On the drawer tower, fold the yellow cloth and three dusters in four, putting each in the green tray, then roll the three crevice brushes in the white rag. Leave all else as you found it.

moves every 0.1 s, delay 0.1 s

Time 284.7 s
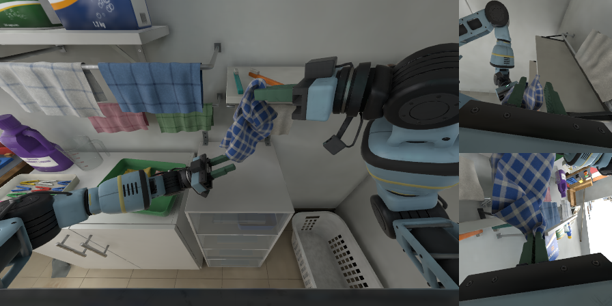C543 R510533324420525554444500417003e595585289 L502586328592461511488500599036e391584281 E500543

L509497501
L505498501500500499500
hold
hold
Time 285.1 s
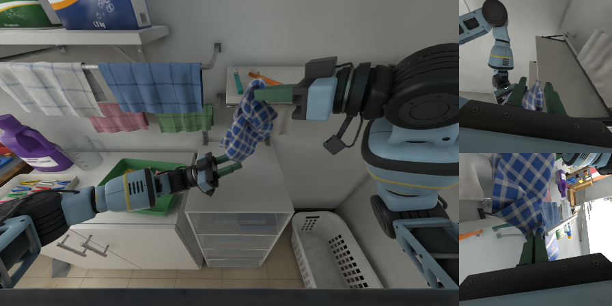C543 R510533324420524554444500417003e595585289 L506585329591461510488500599036e393584283 E500543

hold
L499500500500500500465
hold
hold
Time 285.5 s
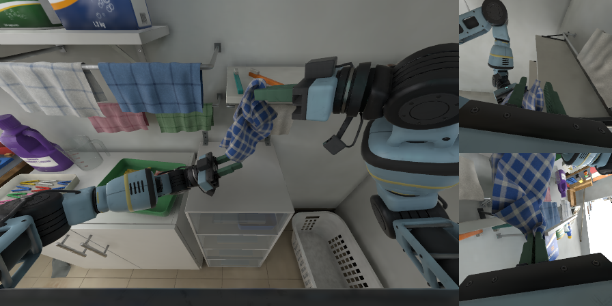C543 R510533324420524554444500417003e595585289 L506585329591460510488500599027e394585283 E500543

hold
hold
hold
hold
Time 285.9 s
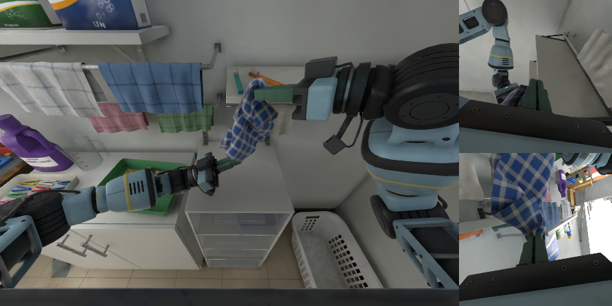C543 R510533324420524554444500417003e595585289 L506585329591460510488500599002e394585283 E500543

hold
hold
hold
hold
